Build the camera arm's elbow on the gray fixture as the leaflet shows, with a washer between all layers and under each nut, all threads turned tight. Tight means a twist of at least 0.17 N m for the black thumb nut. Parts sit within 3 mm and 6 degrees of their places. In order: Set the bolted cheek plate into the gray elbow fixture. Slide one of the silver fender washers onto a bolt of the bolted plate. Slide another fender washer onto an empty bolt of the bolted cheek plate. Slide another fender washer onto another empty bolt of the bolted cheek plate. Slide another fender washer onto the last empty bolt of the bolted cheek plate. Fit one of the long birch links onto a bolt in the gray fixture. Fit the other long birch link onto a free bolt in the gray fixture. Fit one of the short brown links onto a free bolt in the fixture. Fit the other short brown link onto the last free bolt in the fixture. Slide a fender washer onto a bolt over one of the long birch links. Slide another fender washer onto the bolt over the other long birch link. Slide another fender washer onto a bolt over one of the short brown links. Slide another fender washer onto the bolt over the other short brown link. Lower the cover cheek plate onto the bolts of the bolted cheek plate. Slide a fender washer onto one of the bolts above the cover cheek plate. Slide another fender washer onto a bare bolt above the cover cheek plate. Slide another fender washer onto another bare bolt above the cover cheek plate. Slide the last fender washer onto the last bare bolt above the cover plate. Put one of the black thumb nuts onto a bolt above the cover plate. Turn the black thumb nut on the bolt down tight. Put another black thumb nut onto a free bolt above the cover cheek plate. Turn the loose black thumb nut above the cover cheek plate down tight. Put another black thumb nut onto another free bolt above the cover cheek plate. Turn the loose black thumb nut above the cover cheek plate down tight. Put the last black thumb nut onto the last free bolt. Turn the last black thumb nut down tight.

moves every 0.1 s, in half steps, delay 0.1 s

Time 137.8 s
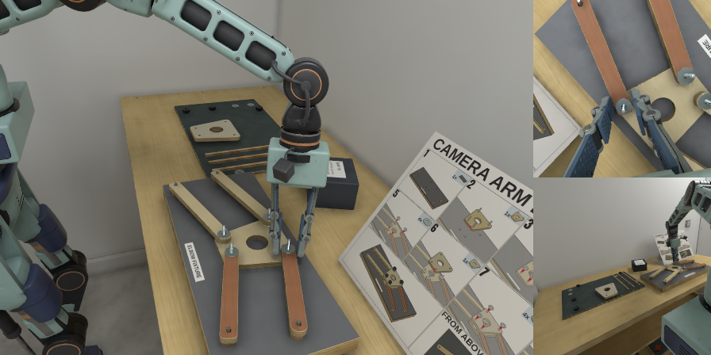C533 R515615376499599483400500508030e436515404

R500478500
R498458506
R490452533500496500503
R482460567502494500504
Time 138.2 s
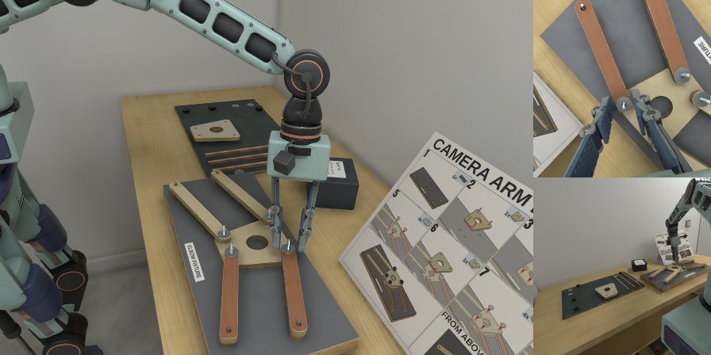C533 R515611376499599483400500508030e435513404

R477476593504492500500
R472492601504490500500
R470500606504490500500
R470500608504490502504
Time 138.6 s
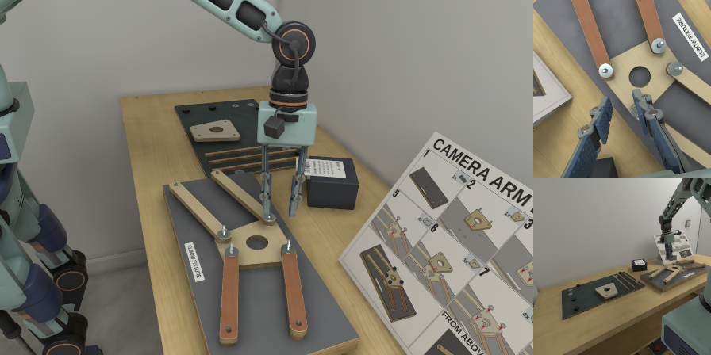C533 R510605394500599485400501502034e430500411

R472500607504490502500
R472502607504492500500
R470502606504492500500
R470500606506490502503
